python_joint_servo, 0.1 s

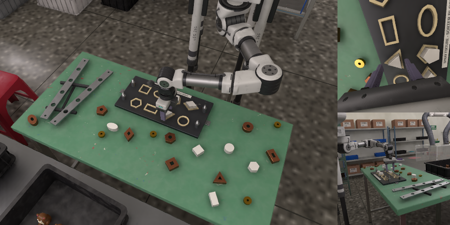R joints -29 94 96 122 -90 -83 11, 588 -218 49, 0 0 -100, -97 25 0, 59. Torso joints 616. Base. Camera 1272 -88 1023, -57 -10 -81, -18 98 0
arm.servo_j([-0.498, 1.640, 1.676, 2.131, -1.569, -1.444, 0.196])
arm.gripper.move(0.059)
torso.move(0.616)
base.move(0.000, 0.000, 0.000)

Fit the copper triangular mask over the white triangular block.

arm.servo_j([-0.571, 1.662, 1.625, 2.105, -1.618, -1.477, 0.259])
